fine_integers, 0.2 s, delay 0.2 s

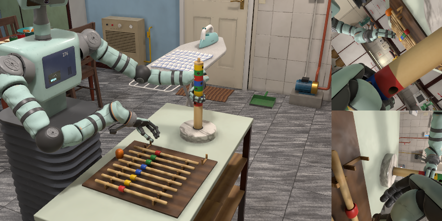R 472 71 911, 71 -3 -71, 5 100 1, 22, tips 13 22 104, 18 57 106, 3 57 105. L 589 311 1002, 82 -55 -18, 54 84 -11, 0, tips 10 -35 100, 17 -45 101, 3 -43 100. Base. Camera 1141 -1078 1657, -42 80 -42, 89 46 -2
47185,7122,91067,589,23556,-160,2226,1274,2175,10421,1771,5667,10554,348,5655,10519,58931,31093,100212,4267,17292,-5103,0,1050,-3480,9952,1672,-4498,10132,349,-4276,10009,0,0,0

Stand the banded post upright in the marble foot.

46393,6289,89687,144,23046,-63,2180,1268,2153,10456,1768,5672,10552,350,5615,10542,58998,31089,100306,4274,17251,-5099,0,1563,-5298,9066,1692,-3165,9590,432,-4259,10083,-4,-3,0
